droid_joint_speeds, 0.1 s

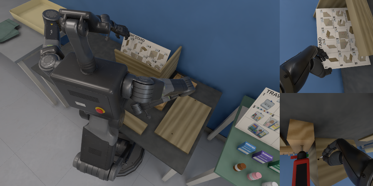R joints 56 38 -140 132 -35 -110 -16, 275 -217 120, 91 -41 5, 27 50 -82, 0, tips 16 41 124, 23 53 125, 6 53 125, -10 42 59, -22 41 53. L joints 101 35 -110 91 79 -37 -20, 588 112 272, 46 22 -86, -28 95 9, 34, tips 15 -22 124, 21 -72 126, 4 -71 125, -13 -72 122, -28 -74 109. Torso joints 327. Base. Camera -371 -337 1050, 54 17 -83, 31 -95 0

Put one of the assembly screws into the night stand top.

[-0.17, 0.12, 0.08, -0.07, -0.42, 0.01, 0.08, 1.00, 0.000, 0.000, 0.000, 0.000, 0.000, 0.000, 0.000, 0.000, 0.000, 0.000, 0.000, 0.000, 0.000, 0.000, 0.000, 0.00, 0.00, 0.00, 0.00, 0.00, 0.00, 0.00, 0.64, 0.000, 0.000, 0.000, 0.000, 0.000, 0.000, 0.000, 0.000, 0.000, 0.000, 0.000, 0.000, 0.000, 0.000, 0.000, 0.001, 0.000, 0.000, 0.00]
